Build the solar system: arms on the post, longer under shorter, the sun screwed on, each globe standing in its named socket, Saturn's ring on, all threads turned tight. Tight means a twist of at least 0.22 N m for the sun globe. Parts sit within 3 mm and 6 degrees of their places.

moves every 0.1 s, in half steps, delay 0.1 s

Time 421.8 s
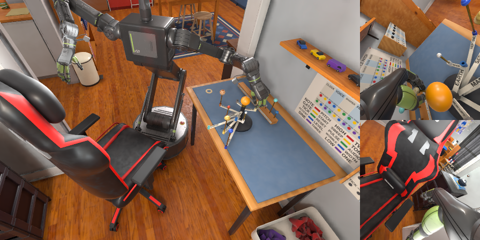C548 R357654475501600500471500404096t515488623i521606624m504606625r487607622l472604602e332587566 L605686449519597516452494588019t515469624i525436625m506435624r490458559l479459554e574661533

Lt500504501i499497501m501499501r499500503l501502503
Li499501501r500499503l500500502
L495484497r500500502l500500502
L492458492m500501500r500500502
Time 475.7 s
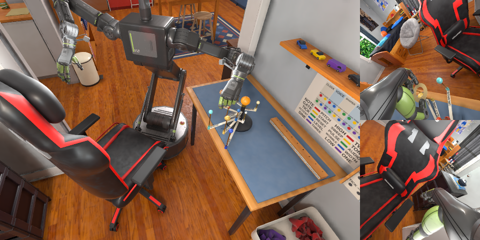C548 R357654475501600500471500404096t515488623i521606624m504606625r487607622l472604602e331586566 L558668422500600501556499583025t516480606i516426607m506456564r490457557l478459552e579646507

L535534463498490500500
L518540486
L507528497
hold
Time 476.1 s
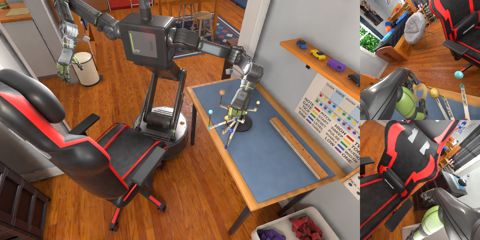C548 R357654475501600500471500404096t515488623i521606624m504606625r487607622l472604602e331586566 L565675415500600501551500586025t516480606i516426607m506456564r490457557l478459552e579645506

hold
hold
hold
L498498502
L495498503
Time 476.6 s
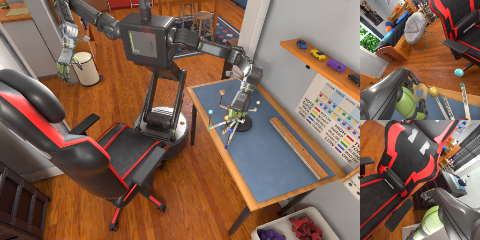C548 R357654475501600500471500404096t515488623i521606624m504606625r487607622l472604602e331586566 L565675415500600500551500586025t516480606i516426607m506456564r490457557l478459552e579645506

hold
hold
hold
L487504511
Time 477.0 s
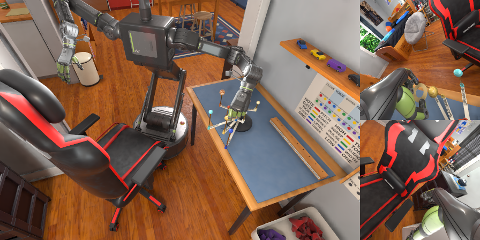C548 R357654475501600500471500404096t515488623i521606624m504606625r487607622l472604602e331586566 L565675415500600500551500586025t516480606i516426607m506456564r490457557l478459552e579646506

L475512521
L475518521
L482518516
L490518508
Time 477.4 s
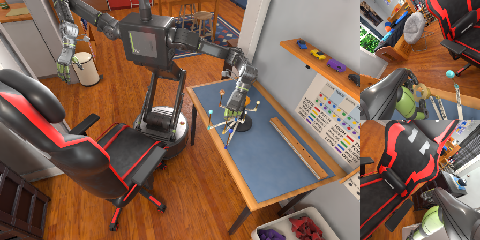C548 R357654475501600500471500404096t515488623i521606624m504606625r487607622l472604602e331586566 L560679420500600500551500586025t516480606i516426607m506456564r490457557l478459552e579650511

L496516501
L498514500
L500512500
L500506500
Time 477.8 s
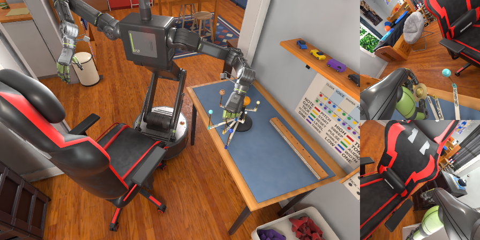C548 R357654475501600500471500404096t515488623i521606624m504606625r487607622l472604602e331586566 L560682420500600500551500586025t516480606i516426607m506456564r490457557l478459552e578651511

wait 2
Lt500498500i500502500
Lt500499500i500501500
Lt498502501i500498500
Lt499505502i499496501
Lt499507504i499493504m500500503r500501502l500500502
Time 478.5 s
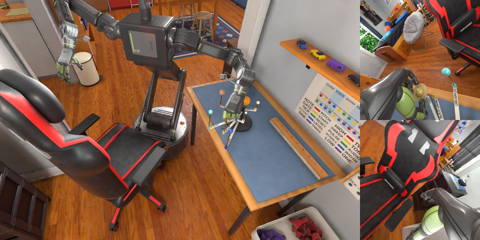C548 R357654475501600500471500404096t515488623i521606624m504606625r487607622l472604602e331586566 L560683420500600500551500586026t515481607i516425607m506456564r490457557l478459552e578651511

Lm500501506r500502503l501502503
Lm500500506r500502504l500501505
Lm500500506r500503504
L498486500m500500504r500502503l500500503e504490501
